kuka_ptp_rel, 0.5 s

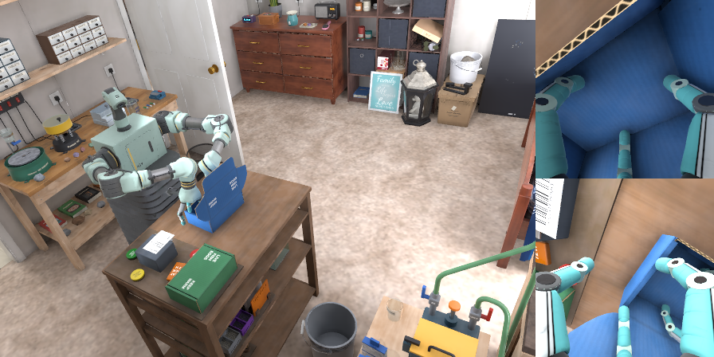R joints 107 24 -106 90 -114 111 120, 524 -147 936, -1 -18 -98, 4 98 -18, 94, tips 0 -54 147, 47 27 147, -50 27 146. L joints 95 13 -100 85 -115 98 129, 524 18 857, 1 0 -100, 5 100 0, 114, tips 0 65 147, 56 -34 146, -56 -32 147. Torso joints 282. Base. Camera 1627 -948 2053, -51 62 -60, 83 55 -13

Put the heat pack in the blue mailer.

R: PTP_REL {A1 4.58, A2 11.66, A3 -1.51, A4 10.44, A5 -0.36, A6 0.38, A7 -5.34}
R: GRIP(93.1)
R: SET_index({index_x -0.3, index_y -1.6, index_z -0.1})
R: SET_middle({middle_x 2.7, middle_y 0.4, middle_z -0.4})
L: PTP_REL {A1 7.28, A2 4.18, A3 3.35, A4 3.08, A5 5.00, A6 5.32, A7 -3.15}
L: SET_thumb({thumb_x 0.0, thumb_y 1.1, thumb_z -0.1})
